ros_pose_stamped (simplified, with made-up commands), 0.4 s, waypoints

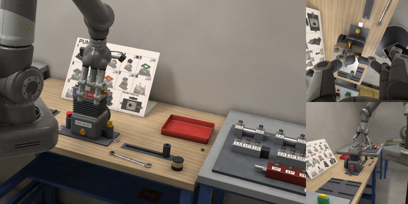R 391 209 1004, 7 16 -98, -61 -77 -17, 5, tips 0 -17 159, 30 95 176, 0 12 160, -30 95 176. Base. Camera -183 -1186 1596, 47 79 -39, 88 -47 9
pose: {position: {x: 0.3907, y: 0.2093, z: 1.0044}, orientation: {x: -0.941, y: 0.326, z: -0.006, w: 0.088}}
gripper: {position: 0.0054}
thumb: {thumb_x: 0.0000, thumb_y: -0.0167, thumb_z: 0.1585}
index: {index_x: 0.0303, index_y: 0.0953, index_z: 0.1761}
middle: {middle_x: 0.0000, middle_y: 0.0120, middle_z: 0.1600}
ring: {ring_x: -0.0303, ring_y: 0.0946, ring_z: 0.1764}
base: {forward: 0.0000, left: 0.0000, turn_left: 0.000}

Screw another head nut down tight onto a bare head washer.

pose: {position: {x: 0.3907, y: 0.2097, z: 1.0045}, orientation: {x: -0.992, y: 0.097, z: -0.026, w: 0.081}}
gripper: {position: 0.0120}
thumb: {thumb_x: 0.0000, thumb_y: -0.0193, thumb_z: 0.1585}
index: {index_x: 0.0303, index_y: 0.0979, index_z: 0.1748}
middle: {middle_x: 0.0000, middle_y: 0.0159, middle_z: 0.1600}
ring: {ring_x: -0.0303, ring_y: 0.0981, ring_z: 0.1748}
